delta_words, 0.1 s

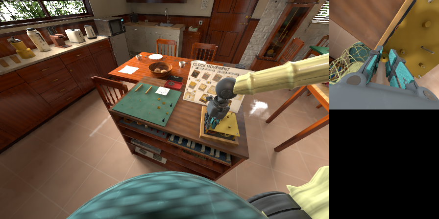R 250 486 366, -1 100 -1, 100 1 2, 20. Base. Camera 607, 0 71 70, 100 0 0

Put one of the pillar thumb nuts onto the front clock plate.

R left 1 down 2 near 1 close 8 B500500500
